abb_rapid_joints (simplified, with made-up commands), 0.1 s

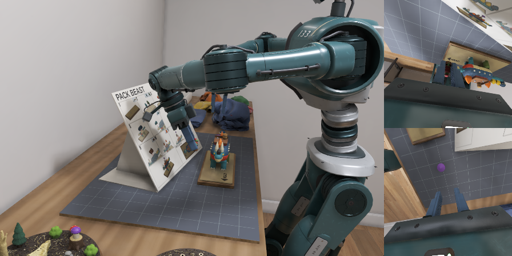R joints 89 68 -101 125 -97 80 -32, 360 -267 149, 0 1 -100, 100 1 0, 30. L joints 83 34 -98 89 -71 93 60, 399 148 133, -47 -5 -88, 11 -99 0, 15. Torso joints 460. Base. Camera 281 1112 461, 12 -95 -28, -99 -15 7
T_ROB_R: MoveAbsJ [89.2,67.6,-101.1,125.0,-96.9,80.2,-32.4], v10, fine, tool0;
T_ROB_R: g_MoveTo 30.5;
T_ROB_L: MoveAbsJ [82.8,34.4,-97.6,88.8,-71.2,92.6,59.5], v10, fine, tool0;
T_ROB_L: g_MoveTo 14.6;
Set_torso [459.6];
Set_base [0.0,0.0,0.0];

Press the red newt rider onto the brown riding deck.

T_ROB_R: MoveAbsJ [88.9,67.6,-101.2,124.8,-97.2,79.9,-32.1], v20, fine, tool0;
T_ROB_L: MoveAbsJ [84.0,26.3,-98.8,90.0,-74.2,97.4,48.9], v400, fine, tool0;
T_ROB_L: g_MoveTo 0.1;
Set_torso [462.0];
Set_base [0.0,0.2,0.0];
